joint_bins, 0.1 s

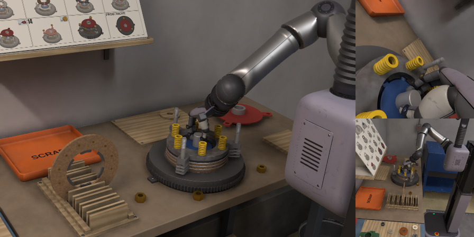R joints 124 22 49 121 -117 -60 106, 476 -13 92, 0 -7 -100, 100 -1 0, 20, tips 13 23 104, 20 55 105, 4 56 104, -8 35 48. Torso joints 780. Base. Camera -399 767 676, 71 -57 -41, -60 -80 8

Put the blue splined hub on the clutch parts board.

128 130 130 128 129 126 126 16 128 128 128 128 128 128 128 128 128 128 129 127 129 128 128 128
